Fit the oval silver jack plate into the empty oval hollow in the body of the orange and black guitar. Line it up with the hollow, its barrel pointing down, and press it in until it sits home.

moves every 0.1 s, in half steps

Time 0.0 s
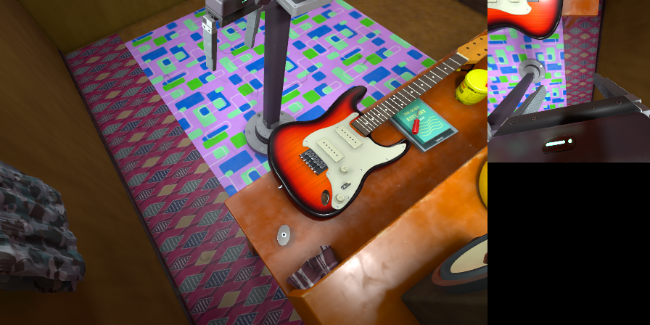C563 R488606368483599500430488430110e530514416

R500500500500500500460
R505508487497504500460
R513518469493510497460
R523532442487518495500
R530544421480526492462
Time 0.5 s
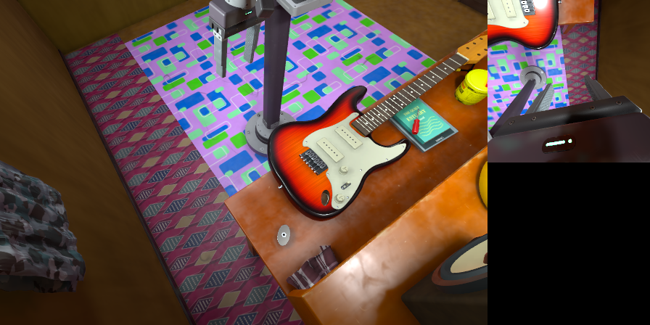C563 R491611361485599496424486437067e530516412

R536552409476530490500
R537554403476532490500
R539552402474532491500
R538552400474530491500
R538552400474530491500
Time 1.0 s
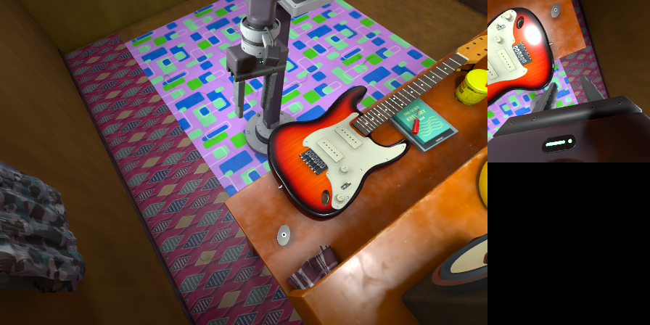C563 R501624337490597480409483462056e532526400

R536552404476530490500
R537552403473532489500
R536552404473532489500
R536552402474532491500
R535552403474530491500
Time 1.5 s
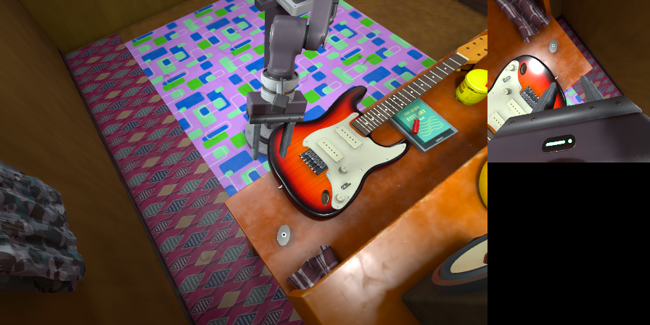C563 R509637314490593464401485491056e537540387

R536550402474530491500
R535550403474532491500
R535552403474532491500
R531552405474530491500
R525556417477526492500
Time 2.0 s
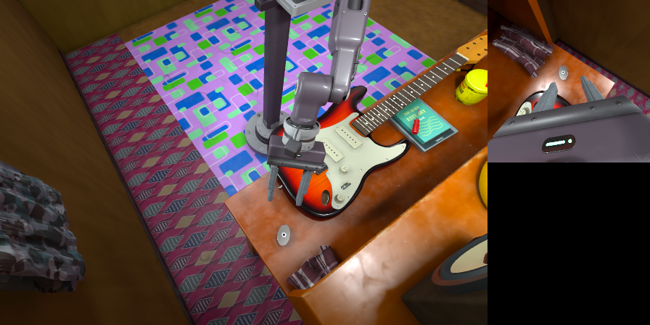C563 R518649291485585450402494519056e546562377

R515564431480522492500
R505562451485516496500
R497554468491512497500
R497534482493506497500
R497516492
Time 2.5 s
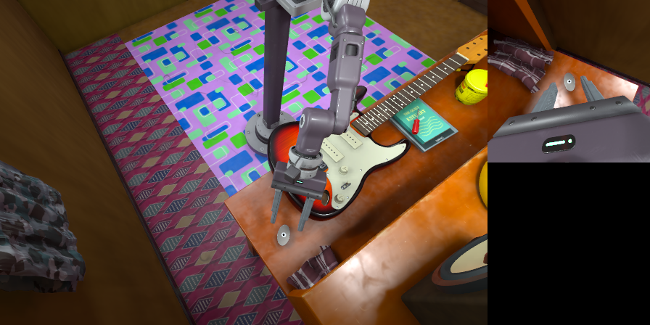C563 R519661282483581444405500530056e548583374

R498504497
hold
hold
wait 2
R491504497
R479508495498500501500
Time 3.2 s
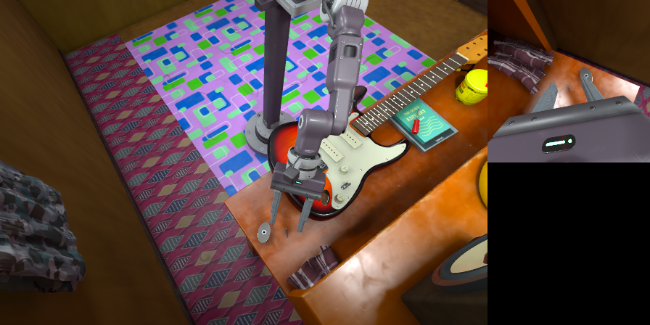C563 R518662281483581444405500530056e547584374

R464512491497500502500
R458514488
R452518487496500501500
R452520487496500501500
R465524488496500501500
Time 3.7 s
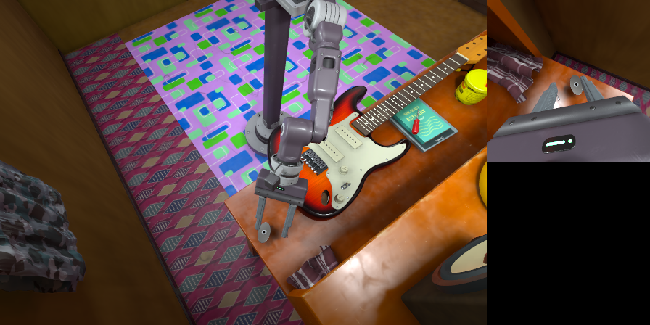C563 R508666279482579442405500530056e539593374

R474530491
R477532499498502501500e475564513
R486526498e483526507
R500514493e488496501
R506504491e487492499
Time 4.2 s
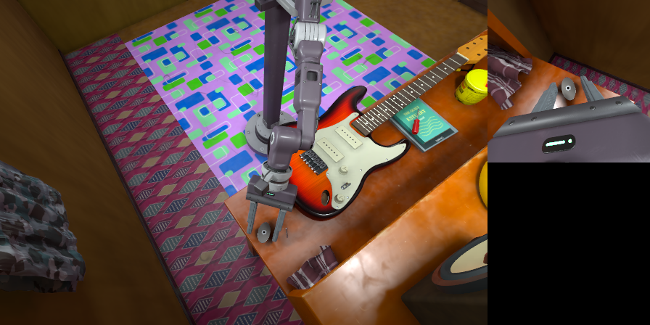C563 R504672278481578441405500531056e534604376

R504500492500498500500e488494501
Re491498501
hold
hold
hold
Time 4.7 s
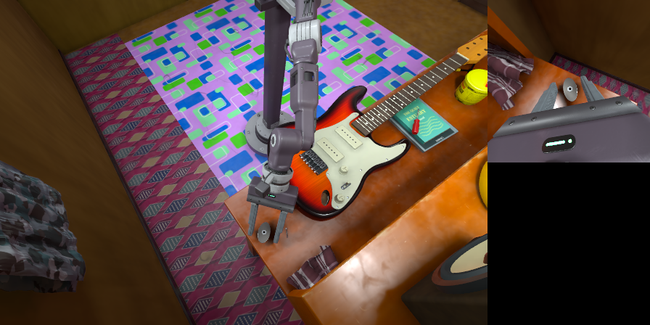C563 R504672277482578440405500530056e532604376

R499502498501500502460e491500501
R499500498500500500460e487498502
R499498496500500500460e487498502
Re491500501
R502500499500500500460
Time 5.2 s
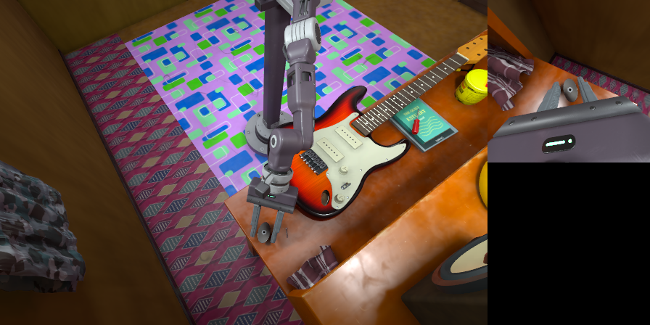C563 R504672277481578440405500530031e531603376

R500502500500500500469
hold
hold
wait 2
R510486500500504500500e503460493
R511468505500510500500e509428489
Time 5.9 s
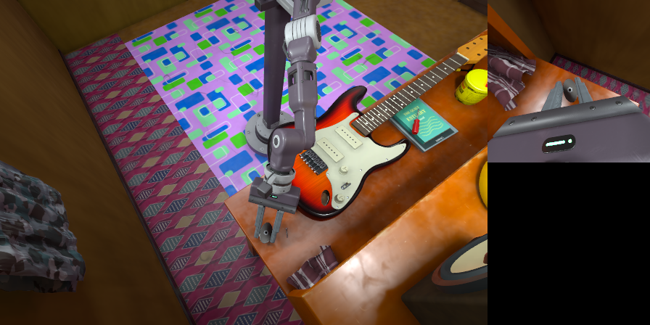C563 R506670276480578440405500531030e530601376

R511442512501520502500
R517424517502528499500
R534422525502534499500
R552438532502536499500
R566464539501538502500
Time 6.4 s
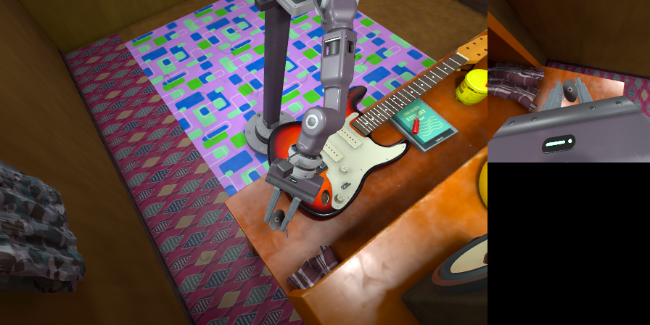C563 R511656281469578446414500551030e543579374

R579484543501538502500
R586500547501536502500
R589508548500536500500
R585510545500534500500
R579510543502530499500
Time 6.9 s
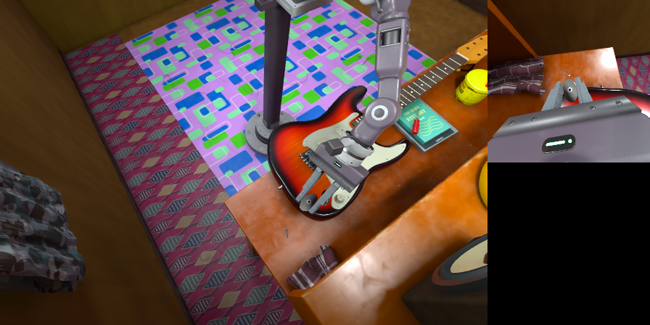C563 R532654293452578459435500576030e566577377

R566506535502524499500
R550506526502518499500
R530504515501512502500
hold
R504502502
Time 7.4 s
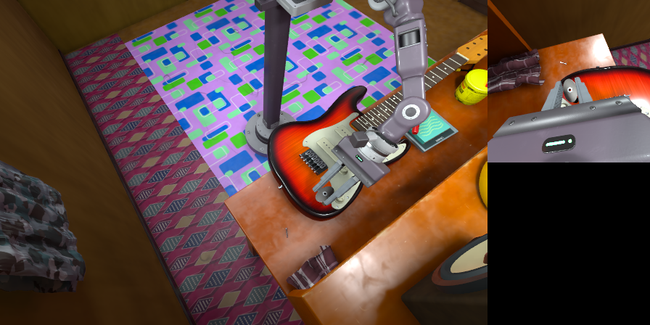C563 R541655297448578466445500583030e573581379

hold
hold
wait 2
R506504501499506498500
R509508503499510498500
R512516504500512500500
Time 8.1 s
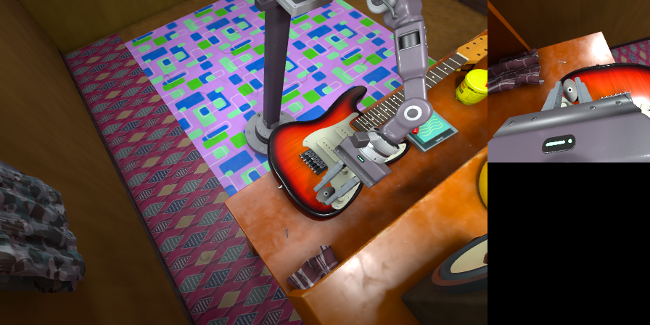C563 R542656298447578467447500585030e573584379

R511524505500508500500
R505526504500506500500
R501522502
R499518498
R499514498
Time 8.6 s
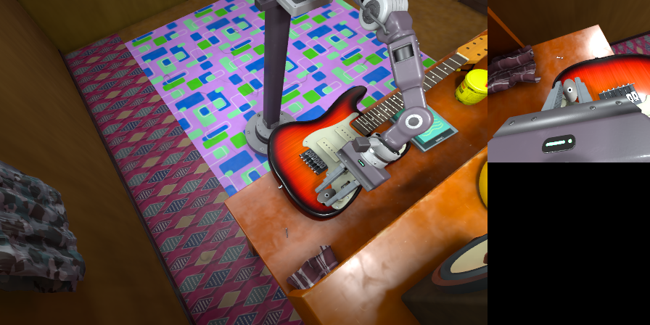C563 R543661299445578470451500587030e571593379

R500512500
R500510500
R500508500
R500506500
hold
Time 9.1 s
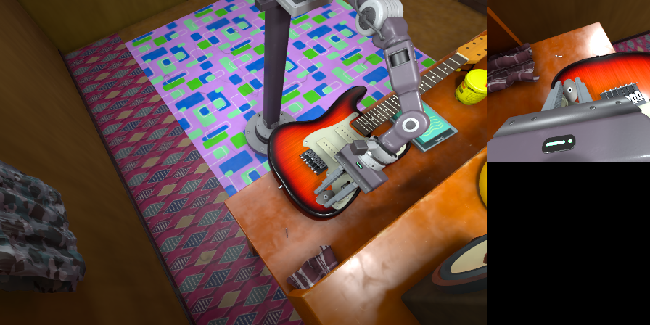C563 R543663298446578470451500587030e571595379

hold
R500502500500500500510
R500502500500500500506
hold
hold
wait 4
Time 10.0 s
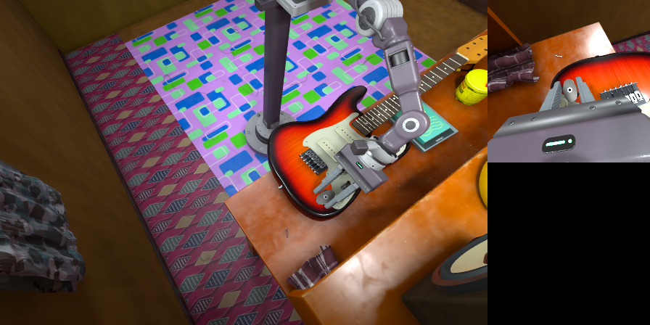C563 R543664298445578470451500587035e571595379

R499498498
R496488498
R493484497
hold
hold
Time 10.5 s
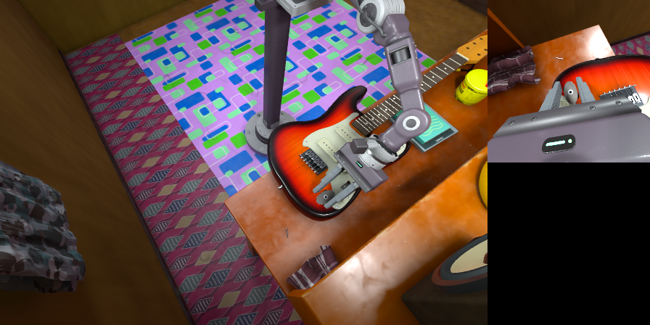C563 R542662298445578470451500587036e571593379

hold
R497500495500486500464
R494500492500472500500
R490500492500468500500
R488504494500474500500
R491508494500484500500
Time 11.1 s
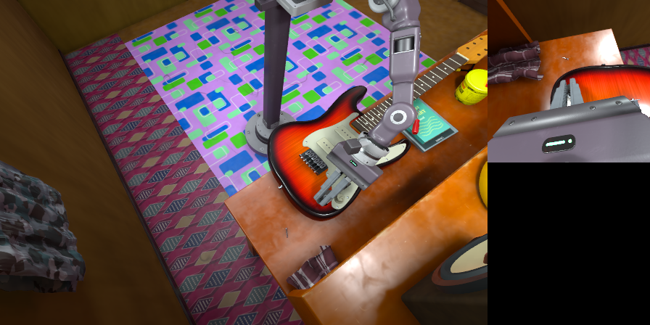C563 R541662297451578461438500578009e574583380

R495510496
R502506496
R505502494
R509502492
R509502492
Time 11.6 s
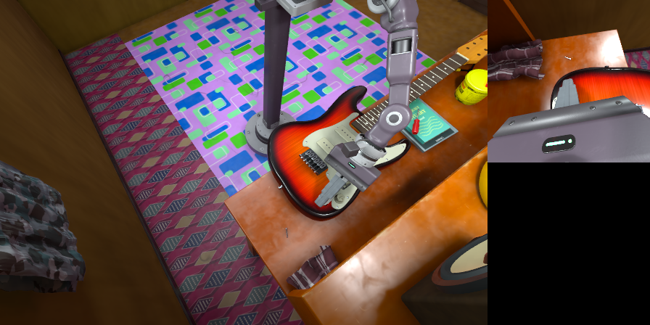C563 R541663295453578459434500575000e573584379

R511502492
R511502495
R509502496
hold
R503496500
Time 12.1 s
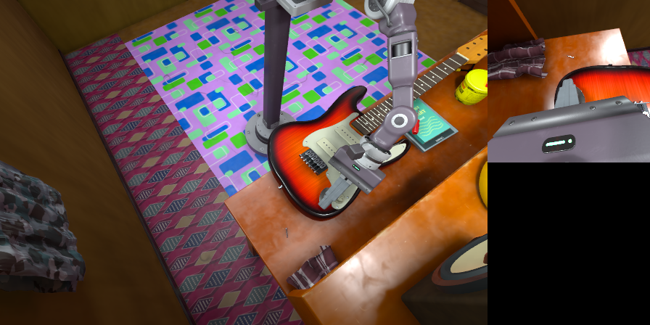C563 R543663294453578459434500575000e573586379

R502492503
R504492517
R508496529e524458513
R504500527e520466511
hold
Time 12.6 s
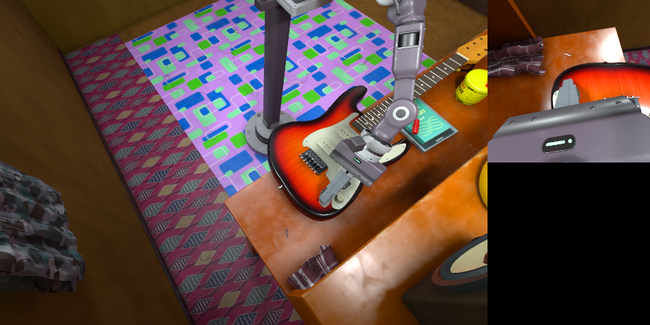C563 R544662298453578459434500575000e576580381

R500500503
hold
hold
hold
R491500484
R483502473
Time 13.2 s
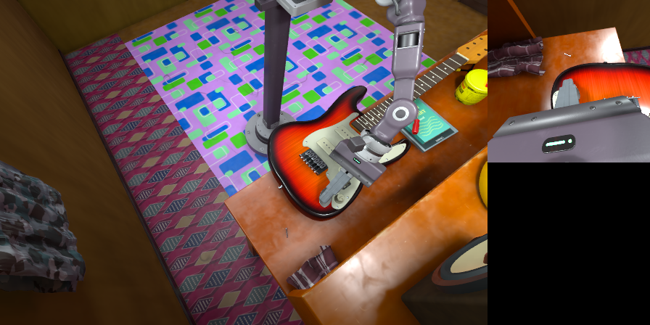C563 R543662297453578459434500575000e576580381

R484506477
R493510490
R500508497
R502504499
R503504498
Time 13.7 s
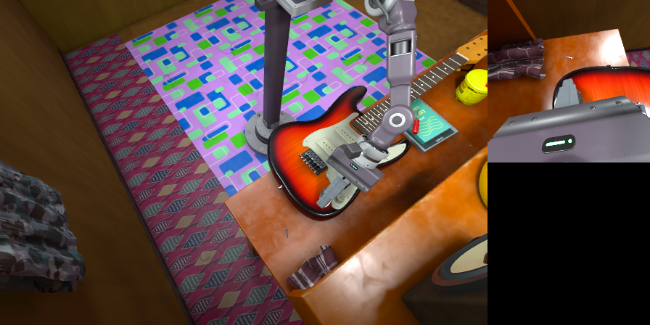C563 R542663295453578459434500575000e572584379

hold
R502502499
hold
R502496499
R501492502
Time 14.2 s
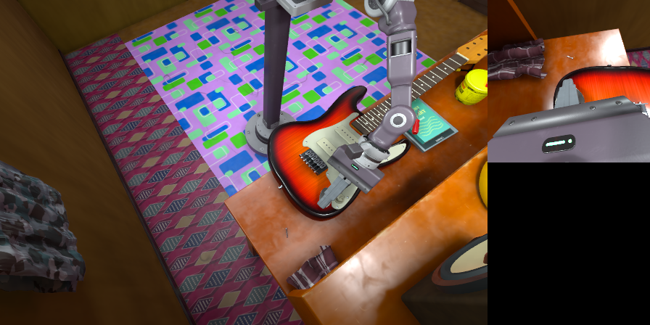C563 R542663294453578459434500575000e572584379

R507492514
R512498528
R511500526
hold
hold
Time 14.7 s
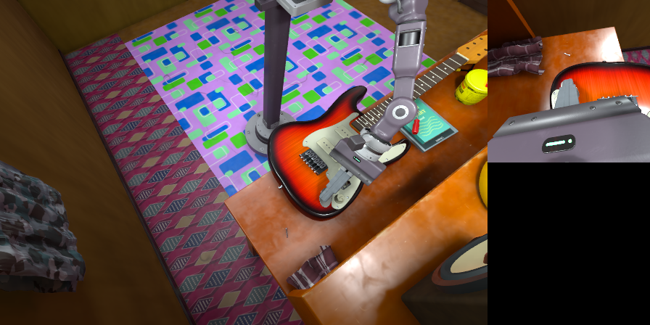C563 R544662298453578459434500575000e577579381

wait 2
R500504500
R500506500
R500510500
R500514500
R500520500
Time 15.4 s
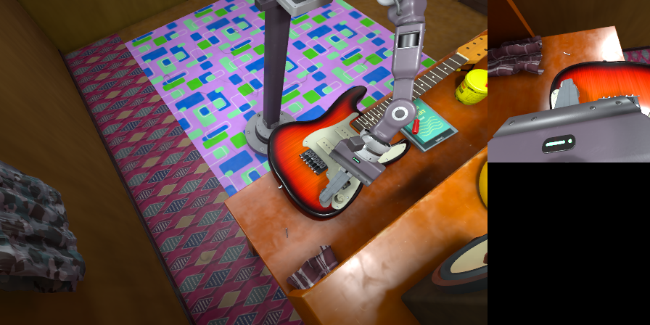C563 R544663298453578459434500575000e577581381

R500526500
R500532500
R500536500
hold
R498538501
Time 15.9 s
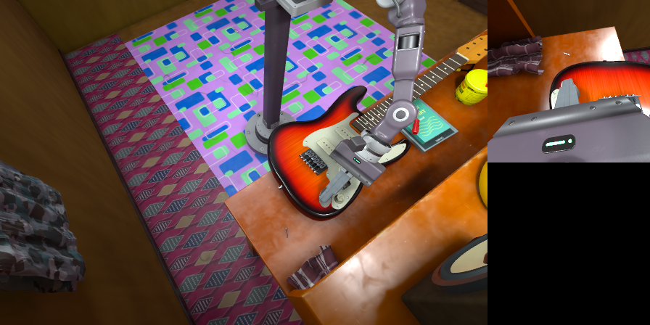C563 R544663298452577458434500575000e577582381

hold
hold
R498510501
R498486501
R498482501
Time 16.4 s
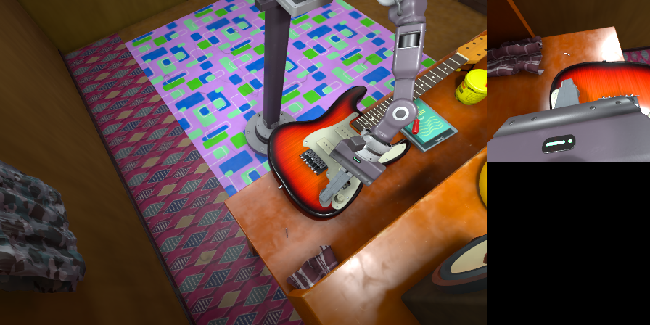C563 R544662298452578459434500575000e577581381

R500484500
hold
hold
hold
R506484505500500500540
R512464511500500500540
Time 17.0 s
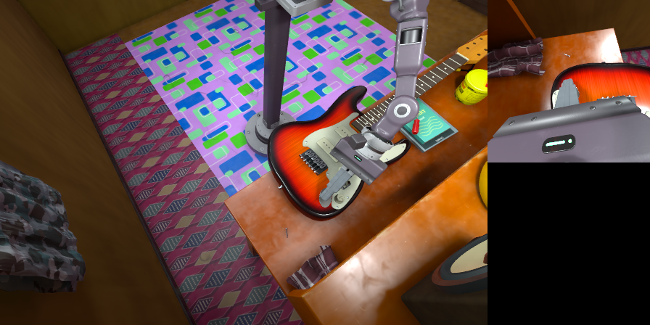C563 R544660299453578459434500575000e577578381

R520440518500500500540
R525428522500500500540
R525426522500500500540
R525432522500500500540
R519446516500500500539
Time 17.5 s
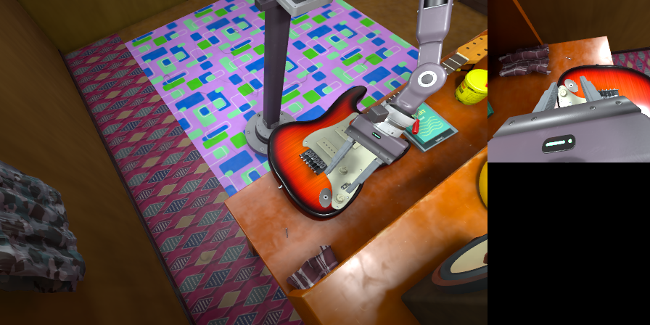C563 R550644304453578458434501575063e582563387

R514460512
R506478505
hold
hold
R500500500
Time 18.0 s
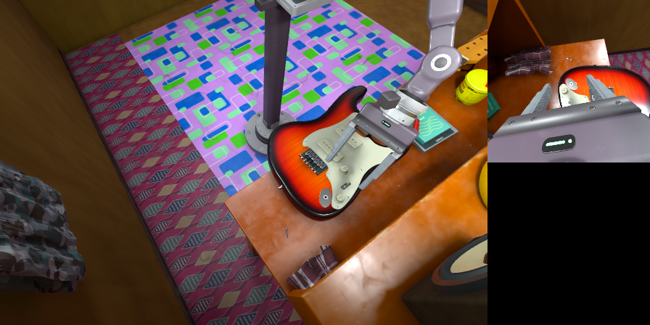C563 R552639305453578458434500575082e583559389

hold
hold
hold
hold
hold
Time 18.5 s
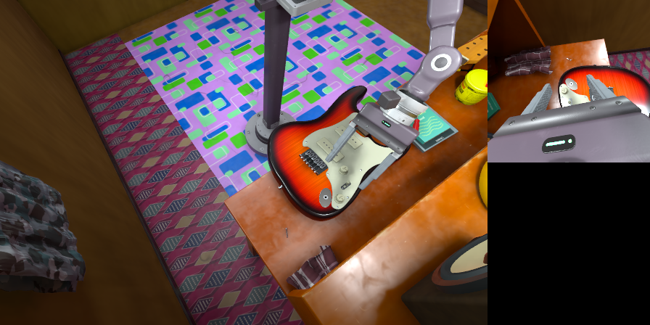C563 R552639305453578458434500575082e583559389

done
